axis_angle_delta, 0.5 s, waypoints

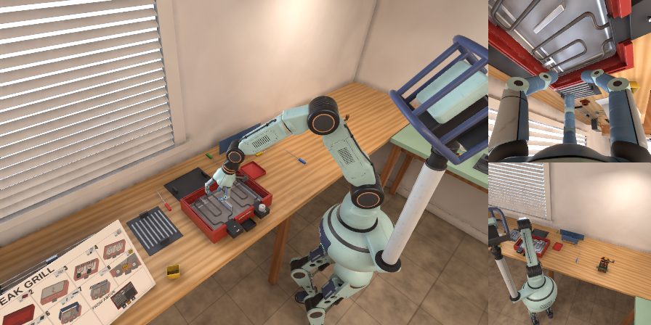R 576 -99 165, 33 -3 -94, 34 93 9, 43, tips 0 -29 146, 25 15 147, -26 15 147. Base. Camera 518 811 1103, -5 -77 -64, -100 2 4

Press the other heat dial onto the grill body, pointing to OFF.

position: 0.0 0.0 0.0; gripper: 4.3; thumb: 0.0 0.0 0.0; index: 0.0 0.0 0.0; middle: 0.0 0.0 0.0
base: 8.5 7.5 -4.0
